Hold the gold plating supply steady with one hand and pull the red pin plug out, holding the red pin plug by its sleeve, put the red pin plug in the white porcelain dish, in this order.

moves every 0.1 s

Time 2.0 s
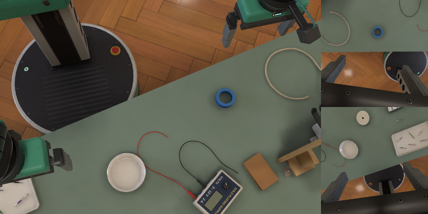C571 R447648269500600500403500475110e355604281 L549652339499600500403499476110e561611430

R499499501 L499499501
R504504501498498499500 L498503495499502500500
R513512501496496497460 L497509485498506500488
R525522501493494495460 L497516473497511501500
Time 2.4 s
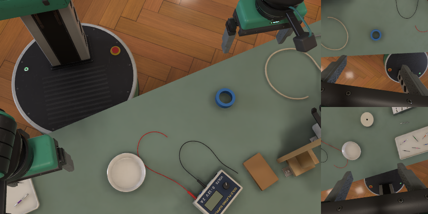C571 R451652269503600496404502472078e356605280 L548655334499600498402498482098e561610428

R534529501490492494460 L497522463496515501500
R539533502489490493460 L497526458495517501500
R541534503488489492472e523515498 L495527456495518501500
R541534502488489491500e524515499 L495527455494518501500
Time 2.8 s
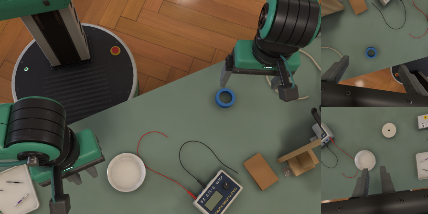C571 R468666270515597482410505457022e365611279 L547666316496600493400496507098e562604414

R542534502488489491500e525517500 L495527455494518501500
R542534503488489491500e526518501 L495527455494518501500
R542534503488489492500 L495527455494518501500
R541533502488490492500 L495527456494518501500
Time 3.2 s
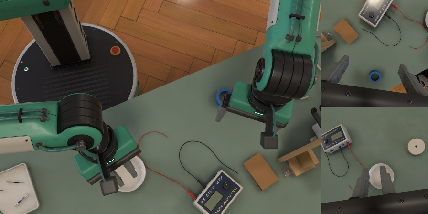C571 R487682271530590469419507442022e376618280 L546679297492599488406496533098e561601396

R540533501489490492500 L495528457494517501500
R538533500489491492500 L494529459494516501500
R537533498490491493500e526525506 L494530461494516501500
R535532497491492494500e527524508 L494531465495514501500
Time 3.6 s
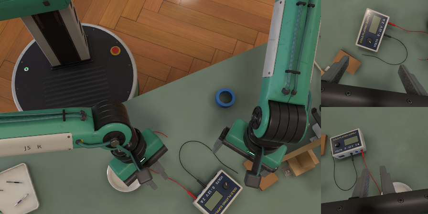C571 R503696271543582462428506430022e388628282 L545692279487598483416498555098e559605378

R533531495492493494500 L493532468495512501500
R528528495493495495500 L493530474496510501500
R522522494495496496500 L494525481497508500500
R513513496 L496515490498504500500
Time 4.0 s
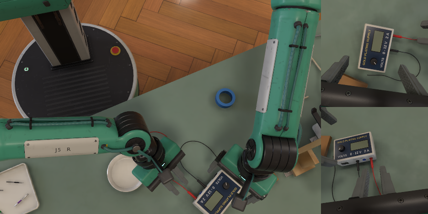C571 R515708268551576459434504425022e397639286 L543705269483597481424500566098e557612365

R504505498499499499500 L498505496
L499499500
R498498500499500499500
hold
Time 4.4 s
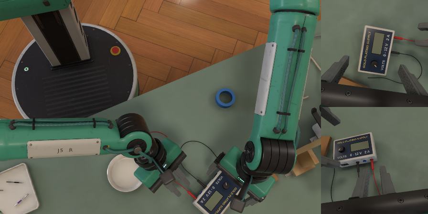C571 R516708268552575459434504425022e398640286 L543706269483597481424500566098e557613364

hold
R499499501
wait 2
R498498502 L498497502
hold
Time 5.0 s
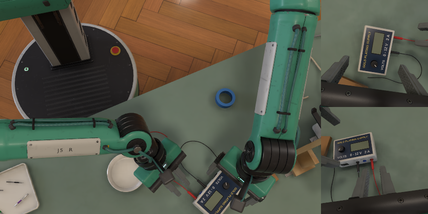C571 R515708268552575459434504425022e397640286 L543705269483597481424500565098e557613364

hold
R499498501
hold
R499499501 L499500500
R502504500 L498506500
R505509499 L497514499e495502488
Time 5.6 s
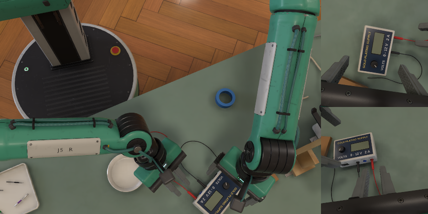C571 R516709268552575459434504425022e398641286 L542706269483597481424500565098e557613364

R507513497500499501500 L496521498e492501483
R508514496 L496523497e493506483
R508515496 L496521497
R508513496500500500500 L496517498500501499460
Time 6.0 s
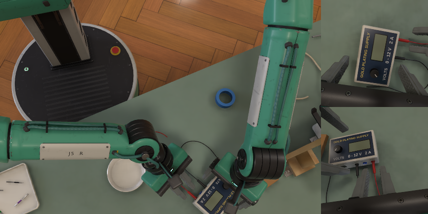C571 R520715267551575459435503424022e402646289 L541716267483597481424500565098e555615358

R507510496e511510508 L497508499499501499460
R505508497e509509507 L498502500499500500460
R502505498e507505505 L500498501500500500460
R501502499e503505503 L499498501500500500490
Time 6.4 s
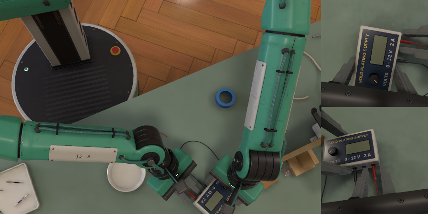C571 R523719265551576459435504424022e405649291 L541719267483597481425500566070e554616357

Re501504502 L499498501500500500490
L499498501500500500490
hold
R498500501500500500478
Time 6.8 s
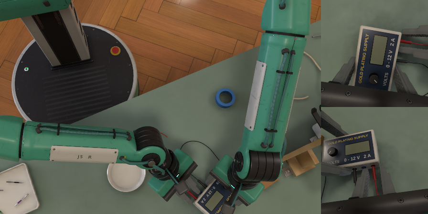C571 R523719265551575459435503424022e406649291 L541719267483597481425500566070e554616357

hold
R499499501
hold
R498498501
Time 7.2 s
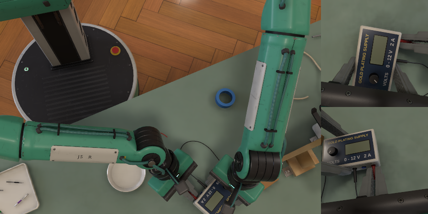C571 R523720265551576459435504424004e406649291 L541719267483597481425500566070e554616357

R495498504
R492498507
R488497511
R485495513
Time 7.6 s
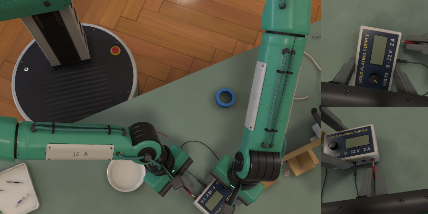C571 R520719268551575459435503424004e403648290 L541719267483597481425500566070e554616357

R487487511e491488494
R491481508e494485496
R494486504
R497495502
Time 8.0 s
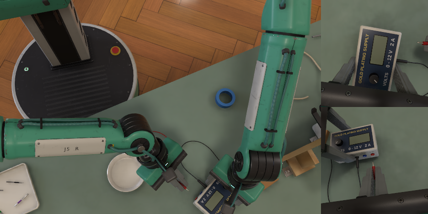C571 R516714270551576459435504424004e400643287 L541719267483597481425500566070e554615357

R499498501
hold
R497498502
R487497504502500502500
R474496506503500504500
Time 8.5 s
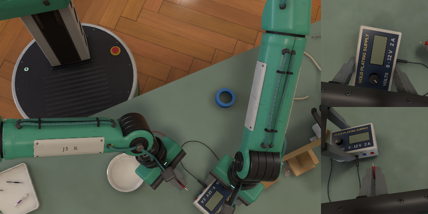C571 R515714271550577460435503424004e398642286 L541719267483597481425500566070e554615357

R461494509505500506500e475487487 Le499503498
R453493511506499507500e469483486
R450493512506499508500e466483487
R450494512506500508500e468487489
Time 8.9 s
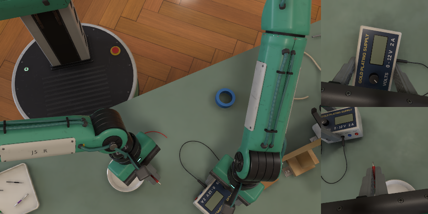C571 R496711274543584466435503424004e385635280 L541719267483597481425500566070e554615357

R453500512506500508500e473490492
R461506510505500507500e478494494
R475518507503500505500e488507496
R489524503e498516498
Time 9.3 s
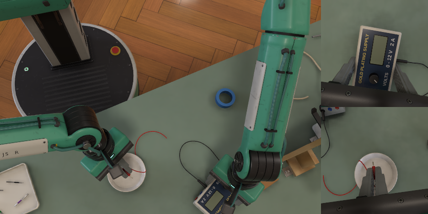C571 R480714278535589472435502424004e375633277 L541719267483597481425500566070e554615357

R496524501e504515500
R499517501e503513500
R499508501e502508500 Le500504498
R499501501500500500500
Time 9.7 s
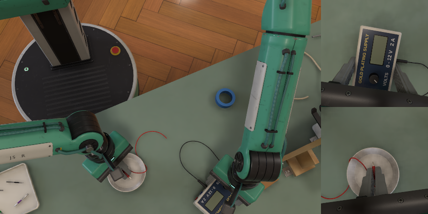C571 R480722278534590472435501424004e376638277 L541719267483597481425500566070e554615356

R499499501
hold
hold
R498499501
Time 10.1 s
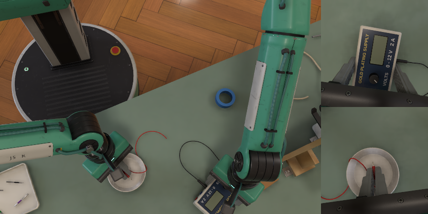C571 R480722278534590472435501424004e376638277 L541719267483597481425500566070e554616357

R498499501500500500512 L499498501500500500524
hold
hold
hold
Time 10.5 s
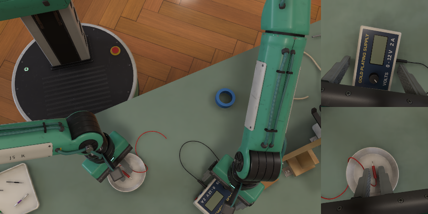C571 R480722278534590472435501424016e376638277 L541719267483597481425500566094e554616357

R499495501 L500492502
R497486503 L502481504
R495476504500500500534 L503466506
R493467506 L503454507
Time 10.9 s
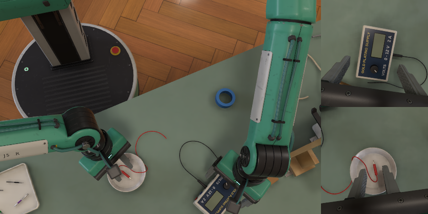C571 R479715279534590472435501424042e374635277 L542709268483597481425500566094e555612361

R492461507e490476500 L502451506
R492457507e490474501 L501455504
R493461506e492476502 L500469503
R494468505 L500486501
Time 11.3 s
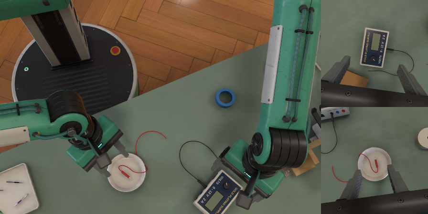C571 R476698282534590472435501424050e370624277 L543693270483597481425500566094e556605367

R496478503
R498490501
hold
hold
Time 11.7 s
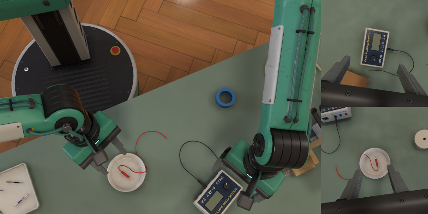C571 R475695282534590472435501424050e369621277 L543693269483597481425500566094e556605367

hold
hold
R498500501
hold
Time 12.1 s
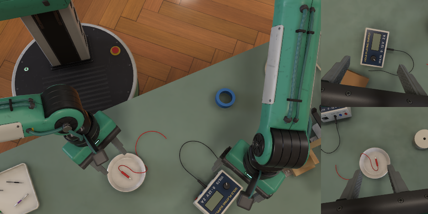C571 R475695282534590472435501424050e369621277 L543693269483597481425500566094e556605367

hold
hold
hold
hold
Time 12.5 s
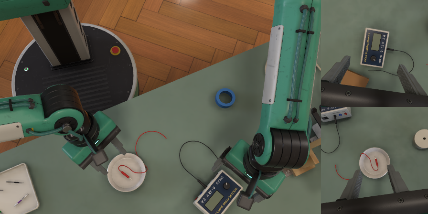C571 R475695282534590472435501424050e369621277 L543693269483597481425500566094e556605367

hold
hold
hold
hold
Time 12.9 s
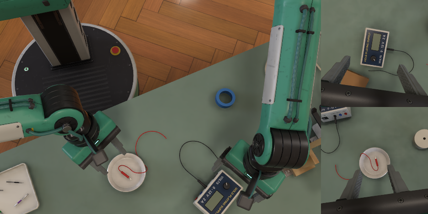C571 R475695282534590472435501424050e369621277 L543693269483597481425500566094e556605367

hold
hold
hold
hold
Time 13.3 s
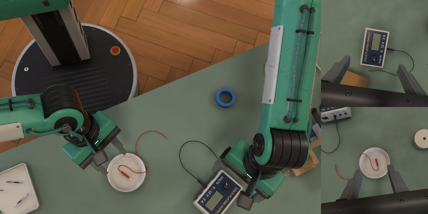C571 R475695282534590472435501424050e369621277 L543693269483597481425500566094e556605367

hold
hold
hold
hold
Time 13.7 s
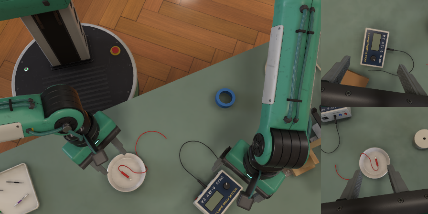C571 R475695282534590472435501424050e369621277 L543693269483597481425500566094e556605367

hold
hold
hold
hold
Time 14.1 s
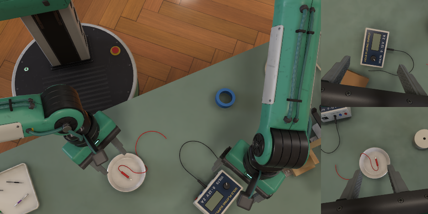C571 R475695282534590472435501424050e369621277 L543693269483597481425500566094e556605367

hold
hold
hold
hold
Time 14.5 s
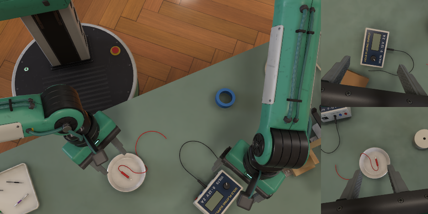C571 R475695282534590472435501424050e369621277 L543693269483597481425500566094e556605367

hold
hold
hold
hold
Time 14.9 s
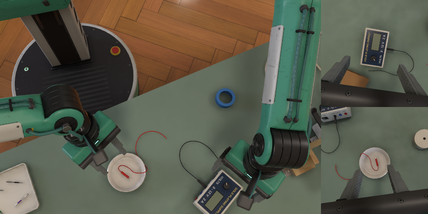C571 R475695282534590472435501424050e369621277 L543693269483597481425500566094e556605367

done
